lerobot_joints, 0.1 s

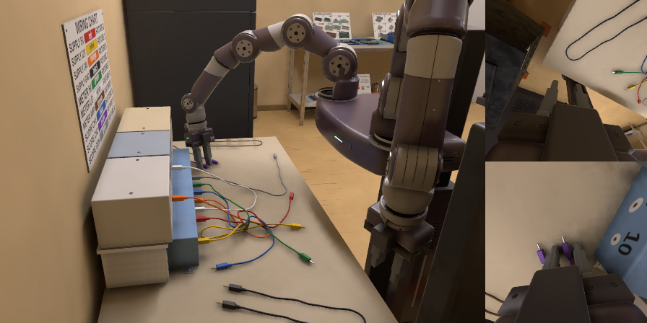R joints 22 57 39 47 11 49 -153, 476 -319 815, -13 21 -97, 84 55 0, 30. L joints 61 20 33 105 -1 34 -37, 200 445 957, -10 -18 -98, 41 -90 12, 32. Torso joints 771. Base. Camera 551 933 1415, -15 -89 -43, -99 16 1
{"right_j1.pos": 21.7, "right_j2.pos": 57.4, "right_j3.pos": 38.6, "right_j4.pos": 47.2, "right_j5.pos": 11.0, "right_j6.pos": 48.9, "right_j7.pos": -153.1, "right_grip.pos": 32, "left_j1.pos": 61.2, "left_j2.pos": 19.8, "left_j3.pos": 32.5, "left_j4.pos": 105.1, "left_j5.pos": -0.5, "left_j6.pos": 34.2, "left_j7.pos": -37.0, "left_grip.pos": 34, "t1.pos": 770.6, "forward.pos": 0.0, "left.pos": 0.0, "turn_left.pos": 0.0}

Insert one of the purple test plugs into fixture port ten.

{"right_j1.pos": 21.8, "right_j2.pos": 57.3, "right_j3.pos": 38.6, "right_j4.pos": 47.3, "right_j5.pos": 11.0, "right_j6.pos": 48.9, "right_j7.pos": -153.1, "right_grip.pos": 0, "left_j1.pos": 61.3, "left_j2.pos": 19.8, "left_j3.pos": 32.5, "left_j4.pos": 105.2, "left_j5.pos": -0.5, "left_j6.pos": 34.2, "left_j7.pos": -37.0, "left_grip.pos": 34, "t1.pos": 770.6, "forward.pos": 0.0, "left.pos": 0.0, "turn_left.pos": 0.0}
